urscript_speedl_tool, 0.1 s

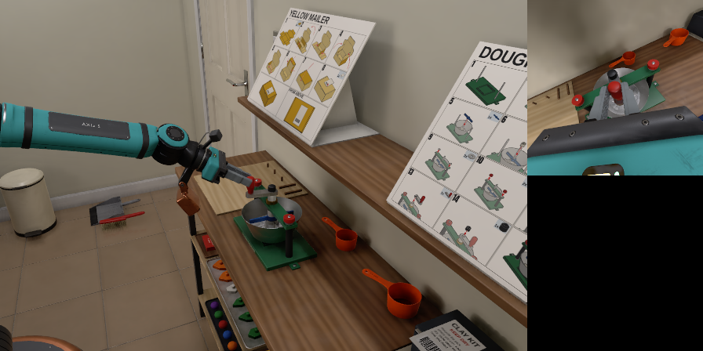R -59 522 1016, 85 51 9, 10 0 -99, 23. Base. Camera 722, -1 45 89, 100 2 0

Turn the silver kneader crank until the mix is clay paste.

speedl(in_tool([0.083, -0.131, 0.156, 0.00, 0.00, 0.00]), a=5)
rq_move(215)
set_base([0.000, 0.000, 0.00])
